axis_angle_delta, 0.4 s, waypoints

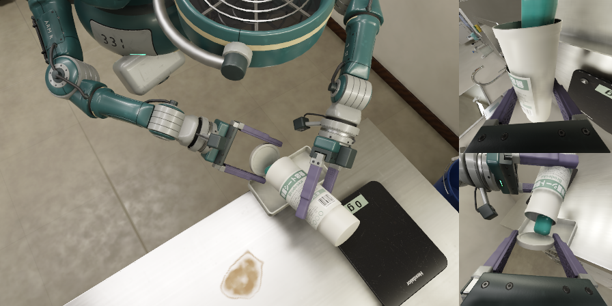R 260 325 71, -7 87 -49, 84 -22 -50, 73. L 361 421 105, 86 -11 -51, -37 55 -75, 62. Camera 576 310 736, -43 -9 -90, -21 98 0

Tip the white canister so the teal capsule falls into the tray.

right position: -0.6 -0.7 0.0; gripper: 6.4
left position: 0.8 0.9 -0.1; rotation: -0.63 0.53 0.57 0.8; gripper: 5.2
